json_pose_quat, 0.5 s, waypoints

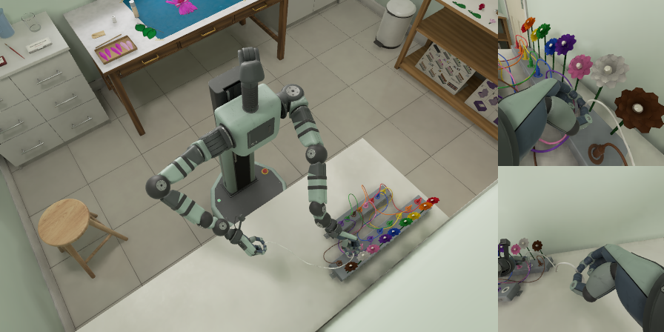R 510 -255 173, 30 82 -49, 94 -34 1, 0, tips 14 30 91, 16 44 92, 6 37 56, -8 35 49. L 738 42 80, 80 -33 -50, -34 -94 8, 0, tips 14 -30 90, 16 -44 92, 6 -37 55, -8 -35 49. Base. Camera 850 -533 1570, -43 27 -86, 58 82 -3
{"right": {"position": [0.510, -0.255, 0.173], "rotation": [0.285, -0.706, -0.498, -0.415], "gripper": 0.000, "thumb": [0.014, 0.030, 0.091], "index": [0.016, 0.044, 0.092], "middle": [0.006, 0.037, 0.056], "ring": [-0.008, 0.035, 0.049]}, "left": {"position": [0.738, 0.042, 0.080], "rotation": [0.122, 0.855, -0.130, 0.488], "gripper": 0.000, "thumb": [0.014, -0.030, 0.090], "index": [0.016, -0.044, 0.092], "middle": [0.006, -0.037, 0.055], "ring": [-0.008, -0.035, 0.049]}, "base": [0.000, 0.000, 0.000]}

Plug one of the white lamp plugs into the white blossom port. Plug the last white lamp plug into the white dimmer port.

{"right": {"thumb": [0.015, 0.034, 0.089], "index": [0.016, 0.040, 0.090], "ring": [-0.008, 0.036, 0.049]}, "left": {"position": [0.740, 0.043, 0.079], "thumb": [0.015, -0.034, 0.089], "index": [0.017, -0.041, 0.091], "middle": [0.006, -0.038, 0.056]}}
